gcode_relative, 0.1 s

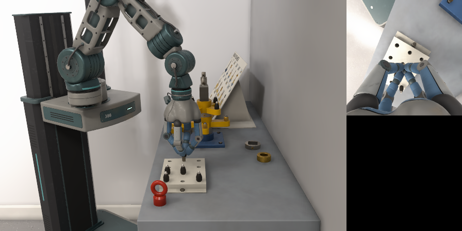R 522 -37 74, 0 0 -100, 95 32 0, 8, tips 0 -13 157, 13 0 157, 0 13 158, -13 0 157. Base. Camera 1111 -841 482, -59 76 -29, 80 60 -4

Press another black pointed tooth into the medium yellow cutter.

G91 G1 X-6.7 Y13.8 Z15.5 A0.0 B-0.1 C1.1 S0.0
